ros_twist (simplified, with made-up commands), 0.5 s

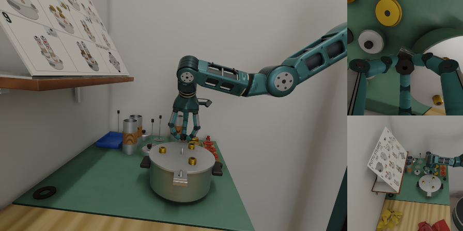R 605 -50 127, 0 0 -100, 9 100 0, 25, tips 0 -21 152, 19 11 152, -17 10 151. Base. Camera 632 569 341, 2 -97 -22, -100 -4 7

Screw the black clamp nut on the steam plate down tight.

twist: {linear: {x: 0.001, y: -0.002, z: 0.000}, angular: {x: -0.01, y: 0.01, z: -0.37}}
gripper: {position: 0.030}
thumb: {thumb_x: 0.000, thumb_y: -0.028, thumb_z: 0.010}
index: {index_x: 0.034, index_y: 0.020, index_z: 0.016}
middle: {middle_x: -0.033, middle_y: 0.019, middle_z: 0.017}
cmd_vel: {linear: {x: 0.000, y: 0.000}, angular: {z: 0.000}}
